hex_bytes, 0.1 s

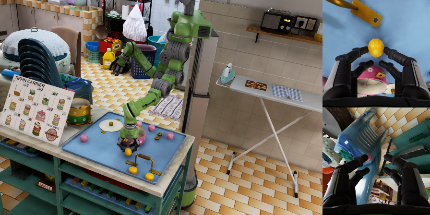R -285 807 2097, -52 85 8, 40 33 -86, 35, tips 18 -26 147, 18 25 146, -18 25 146, -18 -26 146. L -75 897 1241, -2 99 15, -100 0 -9, 31, tips 19 23 146, 18 -24 146, -18 -14 144, -18 15 144. Base. Camera 1761, 5 46 89, 99 -11 0

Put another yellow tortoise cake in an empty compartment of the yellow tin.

800800800800800800B7A8008008008008008008008008008008008007D28197A0800800800DF4800800800800800800800800800800800800800800800
